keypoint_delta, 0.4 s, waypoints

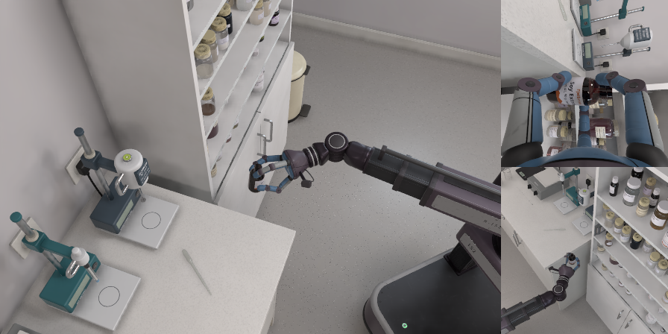R 8 1141 760, -93 13 -34, -31 -75 58, 46, tips 0 -31 146, 22 15 145, -31 17 147. Camera 2139, -1 82 57, 100 1 0

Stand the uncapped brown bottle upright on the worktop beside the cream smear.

R455506367542498451532522418t499509497i498500500m512488495
